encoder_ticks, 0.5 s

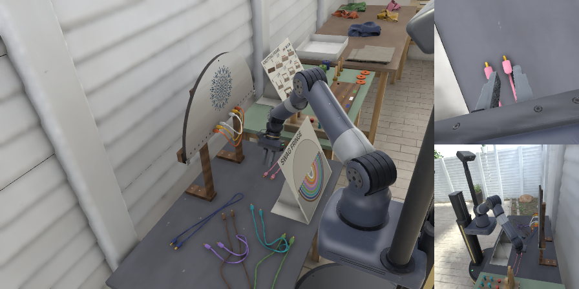R joints 39 68 65 24 64 -135, 500 -252 60, 5 44 -90, 99 -13 -1, 22. Torso joints 511. Base. Camera 28 868 1040, 45 -69 -57, -87 -48 -10
2493,2821,2783,2321,2781,509,22,511,0,0,2048

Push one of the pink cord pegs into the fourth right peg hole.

2486,2859,2782,2334,2744,490,22,511,0,0,2048
